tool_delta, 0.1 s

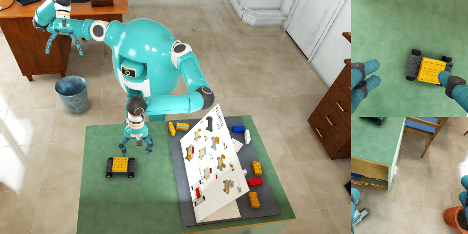R -466 770 1050, 4 77 -64, -90 -25 -35, 126, tips 0 -75 146, 12 74 147, -12 74 147. L -93 924 611, -2 99 -17, -98 -6 -21, 75, tips 0 46 145, 12 -46 147, -12 -46 147. Base. Camera 1964, 6 75 66, 100 -8 0

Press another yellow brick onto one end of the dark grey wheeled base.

R500500500 L526472463497507492492t500494500i500505500m500505500 B500500500
